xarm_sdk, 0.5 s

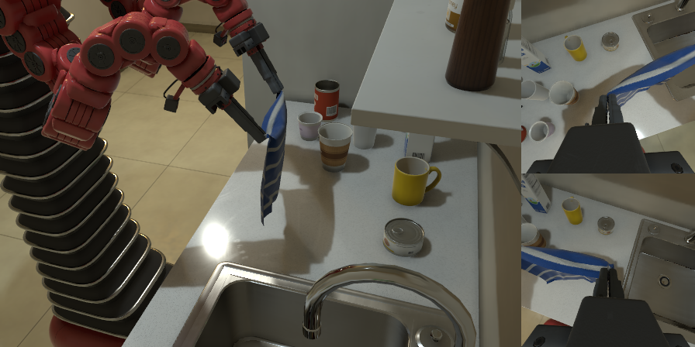R 648 -237 1205, 59 16 -79, 26 -97 0, 2. L 622 -39 1206, 55 -13 -83, -24 -97 -1, 2. Camera 931 -994 1703, -28 76 -59, 95 32 -4
right.set_servo_cartesian([648.5, -237.1, 1204.9, -179.6, -38.0, 14.7])
right.set_gripper_position(23)
left.set_servo_cartesian([621.8, -39.1, 1206.2, -179.6, -34.1, -14.0])
left.set_gripper_position(26)

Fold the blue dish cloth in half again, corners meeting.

right.set_servo_cartesian([648.5, -237.0, 1204.9, -179.7, -38.0, 14.8])
right.set_gripper_position(0)
left.set_servo_cartesian([621.7, -39.0, 1206.2, -179.6, -34.1, -14.0])
left.set_gripper_position(30)
